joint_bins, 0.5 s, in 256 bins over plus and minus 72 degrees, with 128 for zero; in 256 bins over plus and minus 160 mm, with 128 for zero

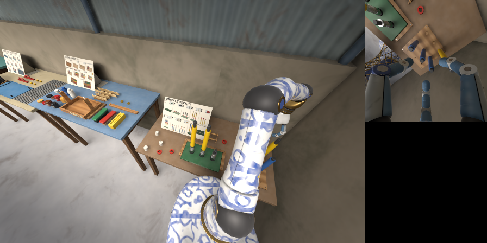R joints 8 39 -48 84 30 71 29, 457 -323 368, 0 1 -100, 1 -100 -1, 61, tips 0 -39 147, 33 19 146, -33 19 146. Torso joints 575. Base. Camera 19 153 918, 66 2 -75, 2 -100 0

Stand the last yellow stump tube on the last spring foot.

157 151 137 97 135 133 119 109 128 128 128 128 128 128 128 128 128 128 128 128 128
